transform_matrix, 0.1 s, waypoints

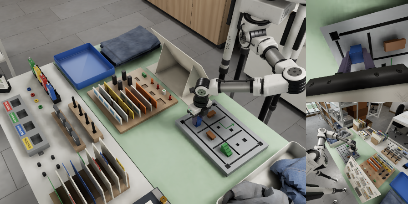R 633 -23 56, 0 0 -100, -96 27 0, 29. Base. Camera 1493 402 1138, -54 -45 -71, -64 77 0
matrix: -0.271 -0.963 -0.001 0.633 -0.963 0.271 -0.001 -0.023 0.001 0.001 -1.000 0.056; gripper: 0.029
base: 0.000 0.000 0.000

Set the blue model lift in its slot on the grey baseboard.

matrix: -0.262 -0.965 0.003 0.633 -0.965 0.262 -0.006 -0.023 0.005 -0.004 -1.000 0.056; gripper: 0.040
base: -0.001 0.000 0.000
